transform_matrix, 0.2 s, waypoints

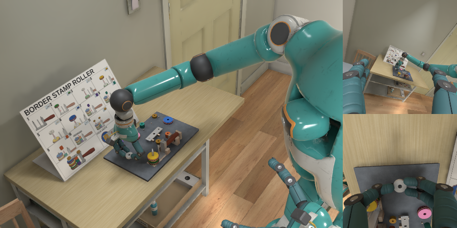R 504 -409 34, 2 0 -100, 54 -84 1, 18, tips 0 -19 129, 12 15 131, -12 17 131. L 389 162 392, 38 -92 -7, -83 -37 43, 126, tips 0 75 145, 12 -74 147, -12 -74 147. Base. Camera 689 583 993, -26 -74 -62, -93 37 -5
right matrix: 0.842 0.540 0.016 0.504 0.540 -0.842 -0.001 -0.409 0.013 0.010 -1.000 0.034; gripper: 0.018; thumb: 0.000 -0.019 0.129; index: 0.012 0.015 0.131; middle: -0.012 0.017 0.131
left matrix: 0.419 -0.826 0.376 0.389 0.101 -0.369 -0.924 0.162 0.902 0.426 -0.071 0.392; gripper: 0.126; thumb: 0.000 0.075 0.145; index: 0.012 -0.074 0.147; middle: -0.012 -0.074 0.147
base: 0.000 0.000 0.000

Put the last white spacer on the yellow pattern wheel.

right matrix: 0.842 0.539 0.015 0.478 0.540 -0.842 0.000 -0.401 0.013 0.008 -1.000 0.067; gripper: 0.003; thumb: 0.000 -0.015 0.127; index: 0.012 0.012 0.129; middle: -0.012 0.014 0.130
left matrix: 0.419 -0.826 0.376 0.389 0.101 -0.369 -0.924 0.162 0.902 0.425 -0.071 0.392
